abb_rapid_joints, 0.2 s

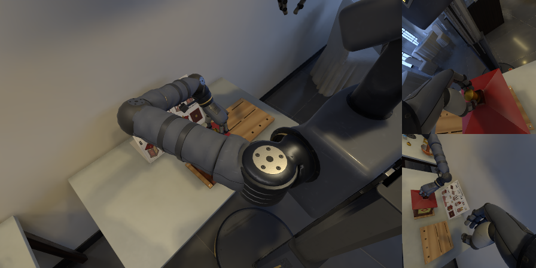R joints 110 60 -71 96 114 -88 -10, 482 -251 1459, 0 0 -100, 57 82 0, 20, tips 15 30 124, 21 64 126, 4 65 125, -12 65 121, -27 67 109. L joints 88 32 -109 95 125 -74 -103, 406 96 1087, 0 0 -100, 90 43 0, 22, tips 15 -28 124, 24 -65 125, 6 -65 125, -10 -42 56, -22 -42 50. Torso joints 905. Base. Camera -34 435 1795, 52 -32 -79, -53 -85 0
T_ROB_R: MoveAbsJ [110.2,60.4,-70.9,96.4,113.9,-88.3,-10.0], vmax, fine, tool0;
T_ROB_R: g_MoveTo 19.8;
T_ROB_R: Set_thumb [15.4,29.5,124.4];
T_ROB_R: Set_index [21.3,64.0,125.5];
T_ROB_R: Set_middle [3.6,64.5,125.3];
T_ROB_R: Set_ring [-12.3,64.6,121.3];
T_ROB_R: Set_little [-27.0,66.8,108.9];
T_ROB_L: MoveAbsJ [88.1,31.6,-109.0,94.8,125.1,-74.4,-102.7], vmax, fine, tool0;
T_ROB_L: g_MoveTo 22.2;
T_ROB_L: Set_thumb [15.4,-27.6,124.0];
T_ROB_L: Set_index [24.0,-64.6,125.2];
T_ROB_L: Set_middle [6.4,-65.0,125.1];
T_ROB_L: Set_ring [-10.5,-42.4,55.8];
T_ROB_L: Set_little [-22.0,-42.0,50.5];
Set_torso [904.9];
Set_base [0.0,0.0,0.0];

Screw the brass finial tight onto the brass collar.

T_ROB_R: MoveAbsJ [110.5,60.2,-70.8,96.1,114.1,-88.6,-10.0], vmax, fine, tool0;
T_ROB_R: g_MoveTo 19.6;
T_ROB_R: Set_thumb [15.4,29.6,124.4];
T_ROB_R: Set_index [21.3,64.1,125.5];
T_ROB_R: Set_ring [-12.2,64.7,121.3];
T_ROB_L: MoveAbsJ [89.1,23.6,-109.9,90.7,122.3,-87.3,-121.1], vmax, fine, tool0;
T_ROB_L: g_MoveTo 7.2;
T_ROB_L: Set_thumb [16.8,-41.5,120.4];
T_ROB_L: Set_index [22.8,-57.3,123.2];
T_ROB_L: Set_middle [6.1,-58.6,122.5];
T_ROB_L: Set_ring [-10.7,-42.7,55.6];
T_ROB_L: Set_little [-21.6,-42.0,50.3];
Set_torso [902.3];
